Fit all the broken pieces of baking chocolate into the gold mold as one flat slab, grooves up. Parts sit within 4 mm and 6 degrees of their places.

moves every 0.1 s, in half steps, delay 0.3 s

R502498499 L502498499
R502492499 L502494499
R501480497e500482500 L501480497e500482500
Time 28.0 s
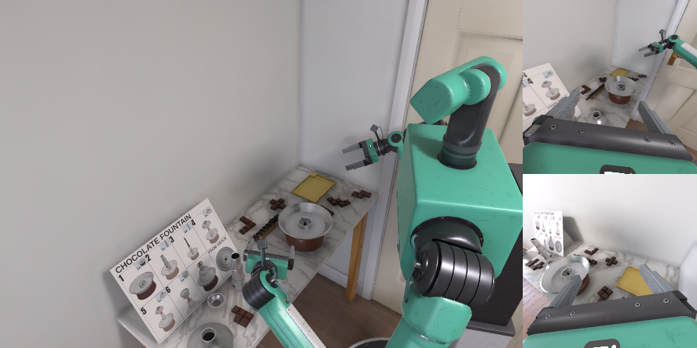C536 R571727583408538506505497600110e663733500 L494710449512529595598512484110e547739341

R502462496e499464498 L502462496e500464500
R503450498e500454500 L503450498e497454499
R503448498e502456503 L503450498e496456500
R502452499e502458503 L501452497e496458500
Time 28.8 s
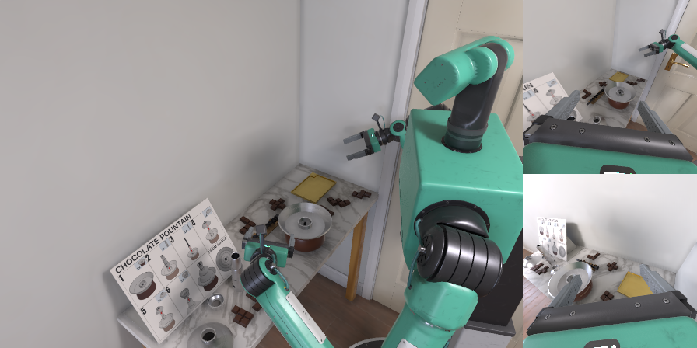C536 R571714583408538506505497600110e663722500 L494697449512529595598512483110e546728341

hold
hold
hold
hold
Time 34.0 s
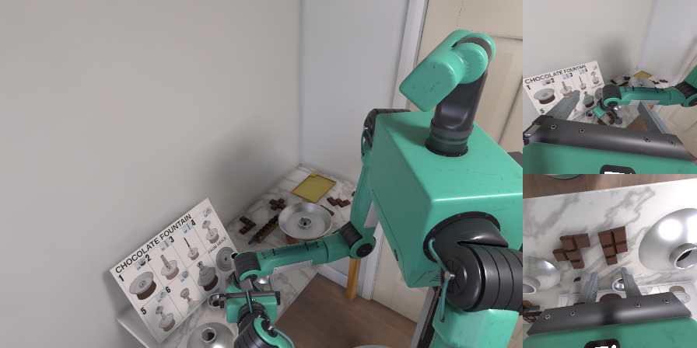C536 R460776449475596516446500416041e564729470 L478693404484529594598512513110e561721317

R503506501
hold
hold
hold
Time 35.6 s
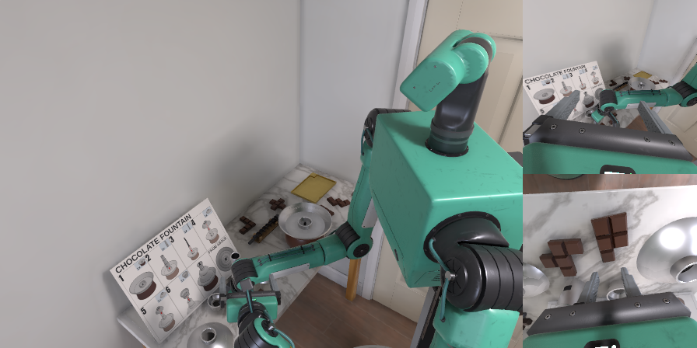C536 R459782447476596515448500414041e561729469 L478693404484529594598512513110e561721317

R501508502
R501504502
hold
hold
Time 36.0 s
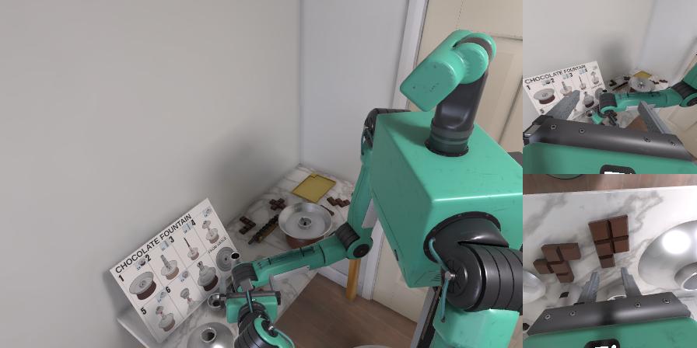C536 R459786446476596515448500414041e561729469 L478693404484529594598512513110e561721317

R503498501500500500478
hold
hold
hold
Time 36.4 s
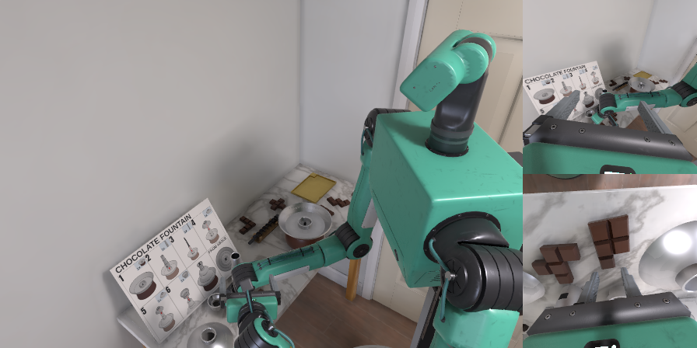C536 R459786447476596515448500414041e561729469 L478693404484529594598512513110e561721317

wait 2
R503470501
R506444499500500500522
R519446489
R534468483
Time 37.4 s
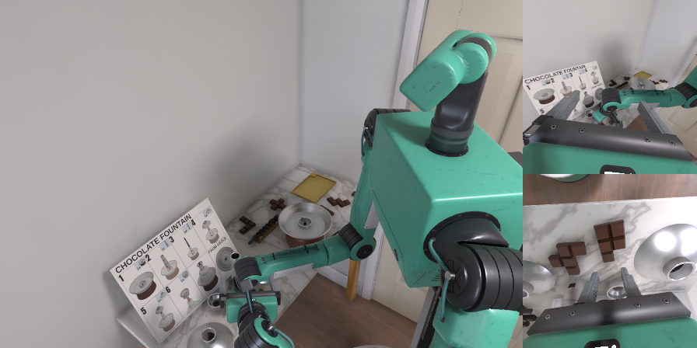C536 R463777444476596514448500414041e565729468 L478693404484529594598512513110e561721317

hold
R501500502
hold
hold
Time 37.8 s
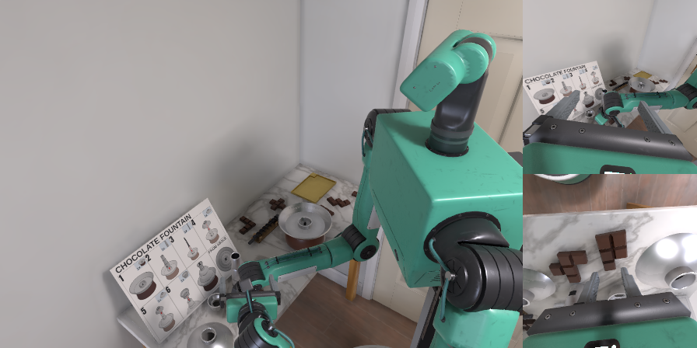C536 R465781443476596515448500414041e566730468 L478693404484529594598512513110e561721317

hold
R501510502
R503522501
R503522501
R502516499
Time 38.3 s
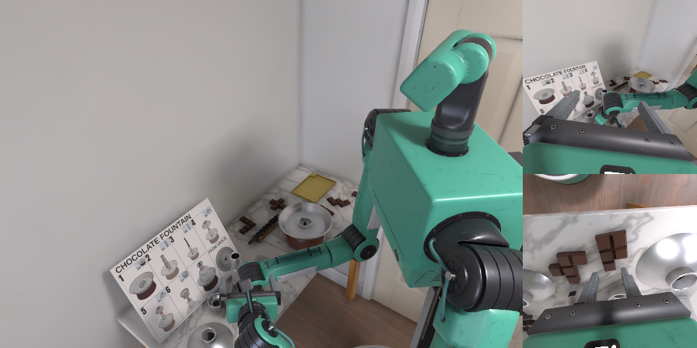C536 R464781443476596515448500414041e566730468 L478693404484529594598512513110e561721317

R500510500
R501506502
hold
hold
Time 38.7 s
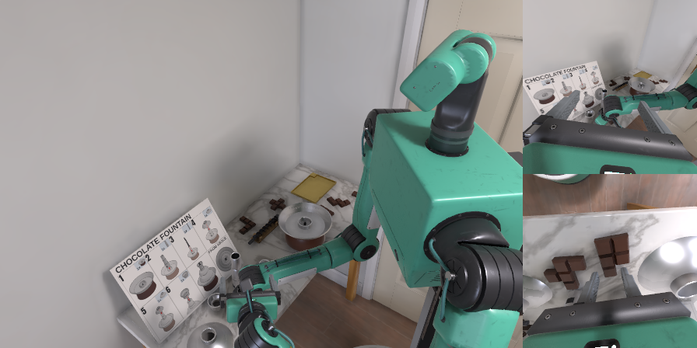C536 R465785443476596515448500414041e566730467 L478693404484529594598512513110e561721317

R503498501500500500478
hold
hold
hold
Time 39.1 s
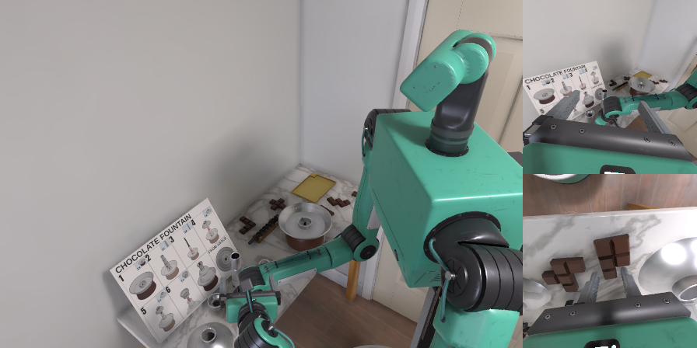C536 R464786443476596515448500414041e566730468 L478693404484529594598512513110e561721317

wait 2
R501468502e495500507
R502432503501498502500
R507400517501496502500
R518384531502492503500
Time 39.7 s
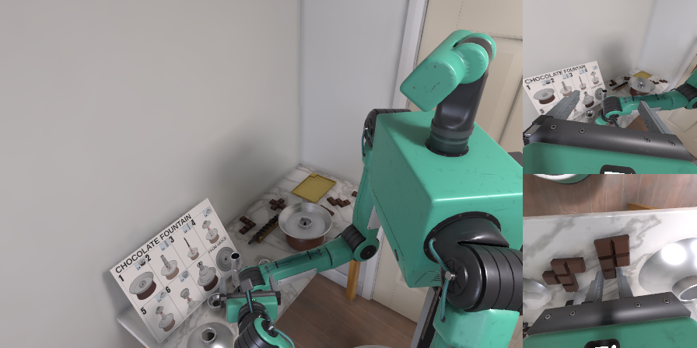C536 R465786443476596515448500414024e566730468 L478693404484529594598512513110e561721317

R528386553505486509500
R541400574509480511500
R551420595511476510500e546500596
R556440608512474512500e559492614
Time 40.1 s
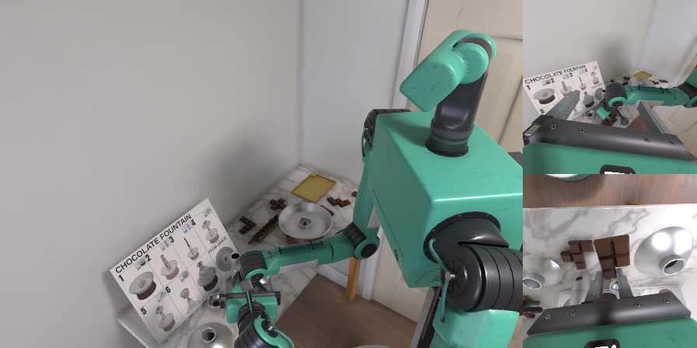C536 R467764447472595514453500412024e569730473 L478693404484529594598512513110e561721317

R559460616512470512500
R560474618513468511500
R561484620515470510500
R559492621514470508500
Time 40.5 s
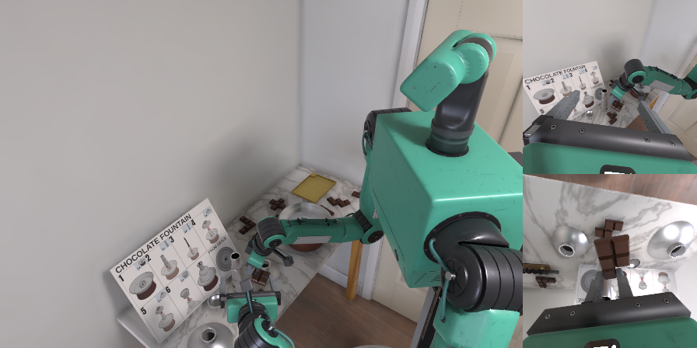C536 R476749464463592516467503406024e578730490 L478693404484529594598512513110e561721317

R556498620513470506500
R554500621512470505500
R553498622512470500500
R551498623511472498500
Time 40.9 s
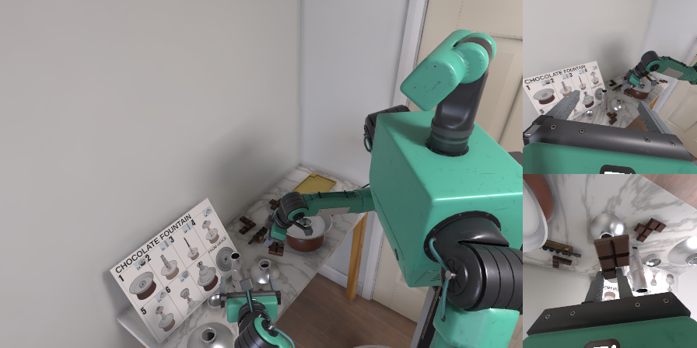C536 R490746493452587514492512401024e604715524 L478693404484529594598512513110e561721317

R549498624510472497500
R546498623509472495500
R544498623507472492500e526370573
R540498625504472491500e528410537
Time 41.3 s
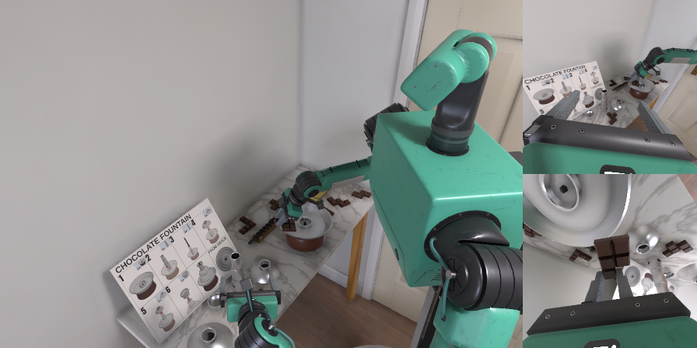C536 R500746516449586510511519402024e616696542 L478693405484529594598512513110e561721317

R539496626503472489500e533458504
R539496626502472487500e527496487
R538498624501470486500e512522481
R535504623499470487500e497544479
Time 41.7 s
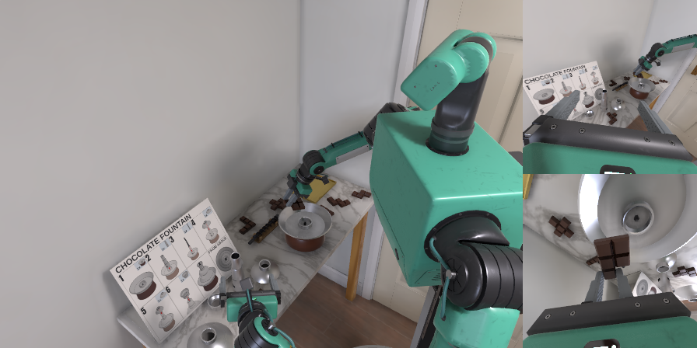C536 R509746543453588503533521408024e624670557 L478693405484529594598512513110e561721317

R532512623496470486500e473536497
R531522621495472484500e451506524
R529534617495472484500
R528550611495474484500
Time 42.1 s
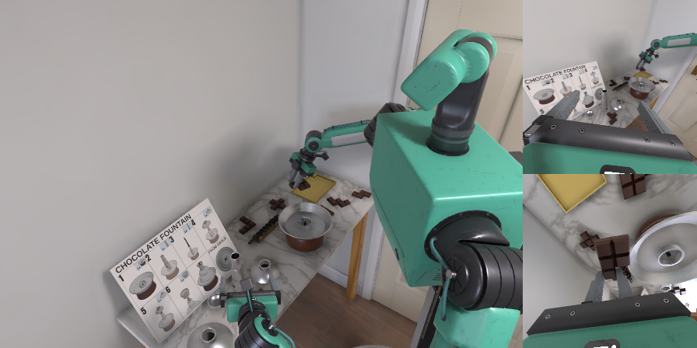C536 R518746574463593493556516419024e625675553 L478693405484529594598512513110e561721317

R523574595496476486500
R519590577497480488500
R514592552499488491500
R509582527500494496500
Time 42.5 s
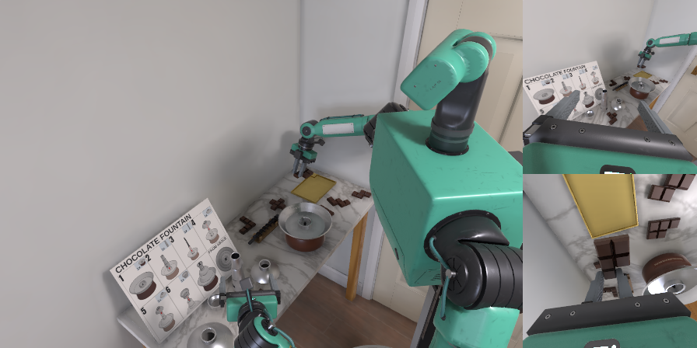C536 R523754597474595483571507430024e614674560 L478693405484529594598512513110e561721317

R505564509501496497500
R504544500
R503526498
R502514499
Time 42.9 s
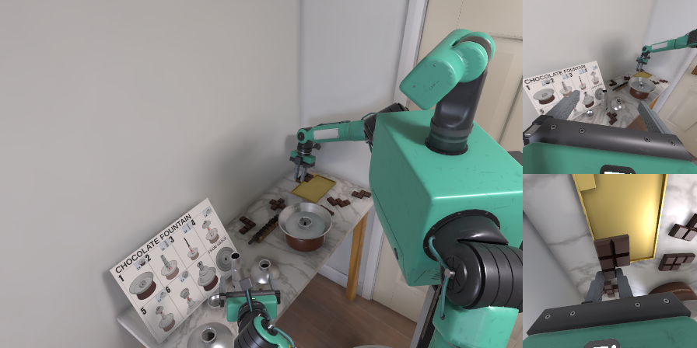C536 R526775610482596478578500437024e594683560 L478693405484529594598512513110e561721316

R502504499
R501500497
hold
hold
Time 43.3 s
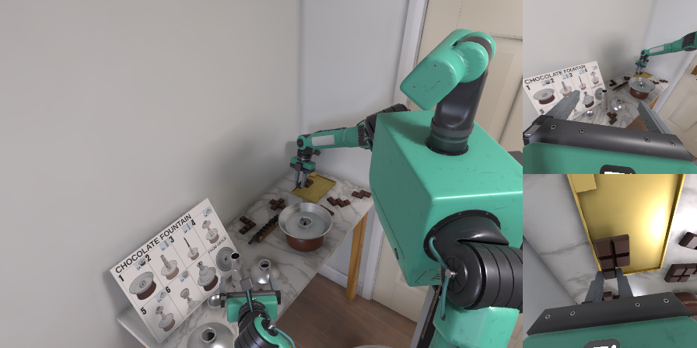C536 R526780610483596479578500438024e591685559 L478693405484529594598512513110e561721316

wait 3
R502496496
hold
R502496496
hold
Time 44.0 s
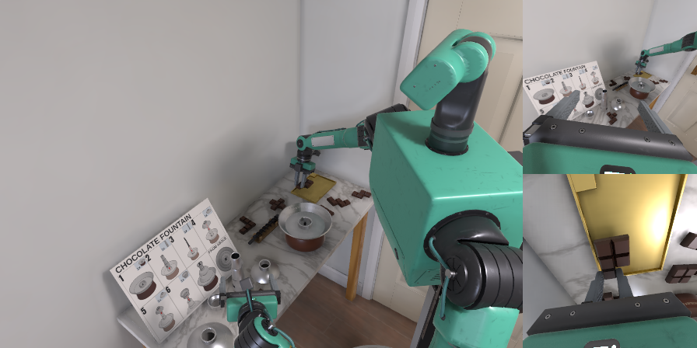C536 R526780610483596479578500438024e591685559 L478693405484529594598512513110e561721316

hold
R500504507
R499510514501498502500
R500510512
R502506503
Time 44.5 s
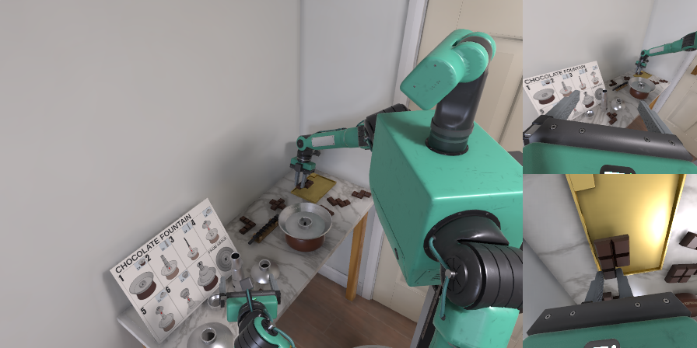C536 R526780610483596479578500438024e591685559 L478693405484529594598512513110e561721316

R502504499
R501506497
R501506497
R500506500
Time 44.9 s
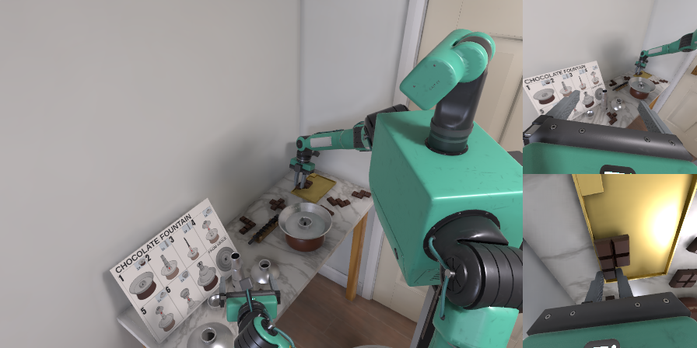C536 R525783612482596479579501439024e587687559 L478693405484529594598512513110e561721316

hold
hold
hold
R502500499500500500510
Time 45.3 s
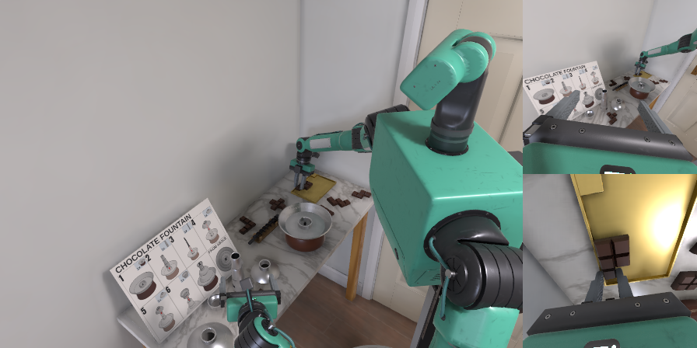C536 R525785612482596479579501438024e585688558 L478693405484529594598512513110e561721316

R501500497500500500507
hold
R503498498
hold
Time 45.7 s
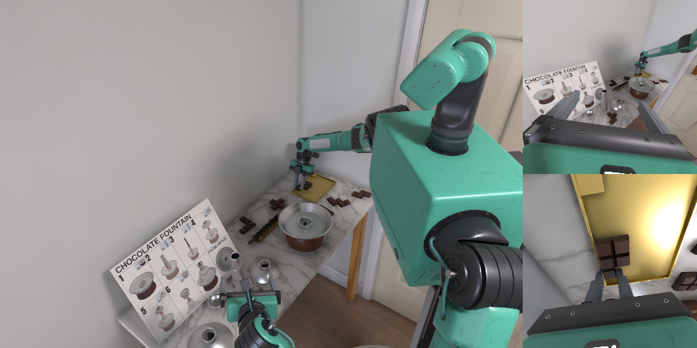C536 R525785612483596479579501438033e585688558 L478693405484529594598512513110e561721316

hold
hold
R506470494
R513448490498504501536
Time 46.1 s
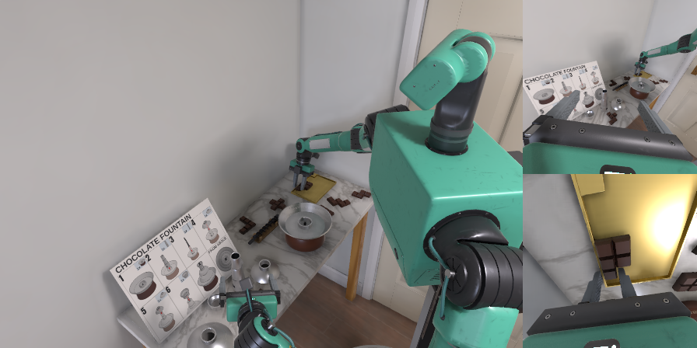C536 R525785612482596479579501438031e585688558 L478693405484529594598512513110e561721316

R538446471497514502500e591482498
R569456451493524504500e621492478
R588472440492528507500
R592486435492530509500
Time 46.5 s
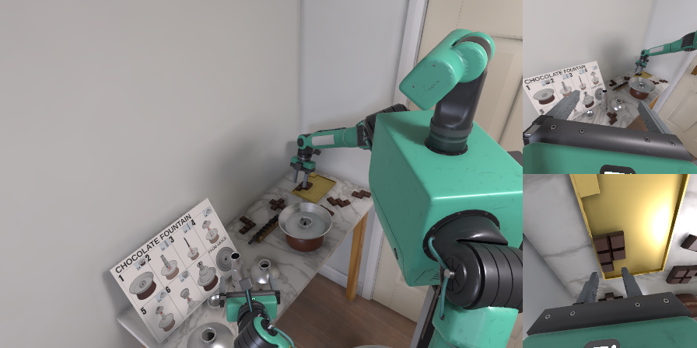C536 R528778610481596479576501435065e596685559 L478693405484529594598512513110e561721316

R591496433492532509500
R589498434493532508500
R578502443495528507500
R563510454495522507500
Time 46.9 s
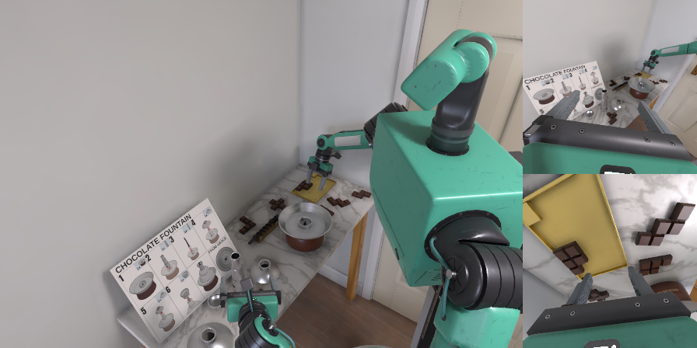C536 R545774598472594478562501422067e618684552 L478692405484529594598512513110e561721316

R540518470496514505500
R519524482
R506520494
R502514499500500500500
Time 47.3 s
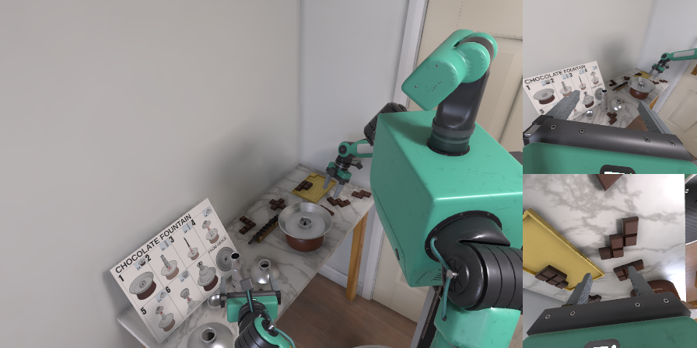C536 R560777586463591481546500411067e638685536 L478693404484529594598512513110e561721317

hold
R502500496
hold
hold
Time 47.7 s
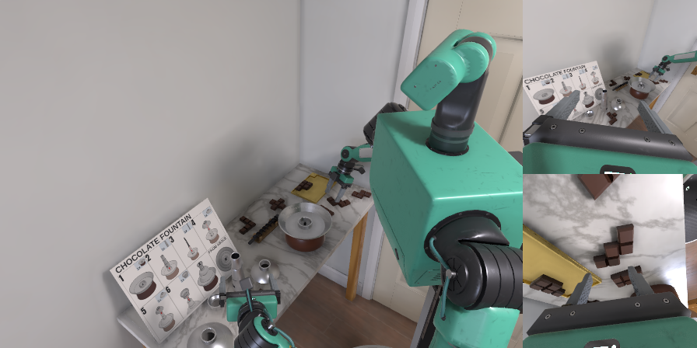C536 R561780586463591481545500411067e638687535 L478693405484529594598512513110e561721317

hold
R502512503
R501522506501502502500
R500524504
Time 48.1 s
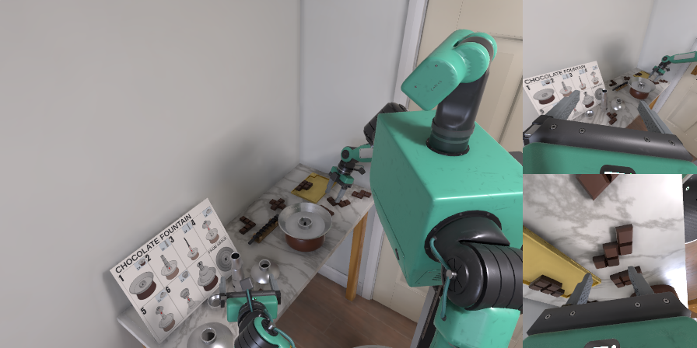C536 R561780586463591481545500411067e638687535 L478693405484529594598512513110e561721317

R502520499
R503512498
hold
hold
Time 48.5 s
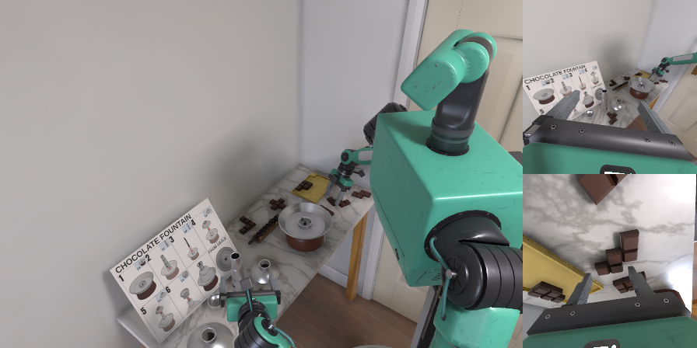C536 R561785587462591482544500410067e635689534 L478693405484529594598512513110e561721317

R501498497500500500478
hold
hold
R500498500
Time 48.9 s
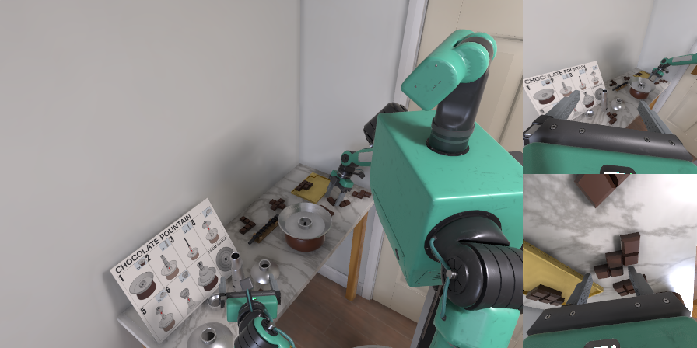C536 R561786587462591482544500410060e635690534 L478693405484529594598512513110e561721317

hold
hold
hold
R502468499
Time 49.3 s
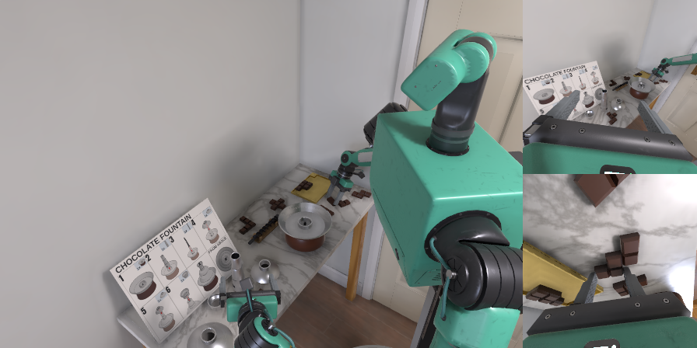C536 R561786587462591482544500410050e634690534 L478693405484529594598512513110e561721317

R501440502500506500500
R501430513500526500500
R499440526500548500500
R497462534500558500500
R497484534500560500500
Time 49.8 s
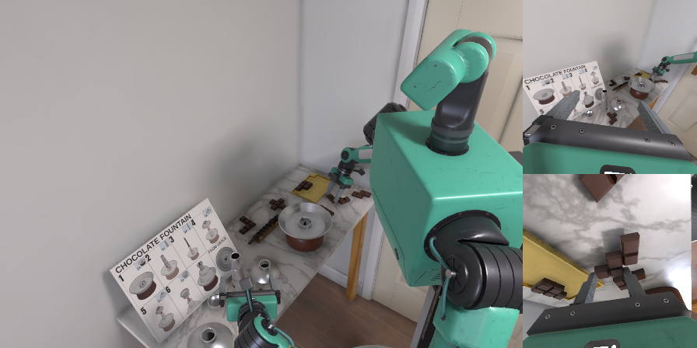C536 R560778587462591483541500409050e639686534 L478693405484529594598512513110e561721317

R497496534501562502500
R497498534501562502500
R496498533500562500500
R497496534500562500500
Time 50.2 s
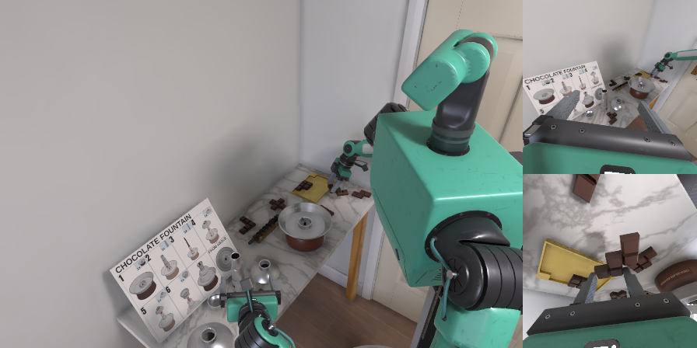C536 R560772595458591500499500400050e642686531 L478693405484529594598512513110e561721317

R497498534500562500500
R499498533500562500500
R496498533502562499500
R496498533502562499500
